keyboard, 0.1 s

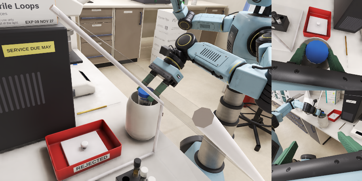R 167 96 1060, -8 45 -89, -100 0 9, 110. L 61 338 570, -62 70 -36, -50 0 87, 56. Camera 508, 4 50 86, 100 -8 0

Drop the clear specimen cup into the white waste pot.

L> z12
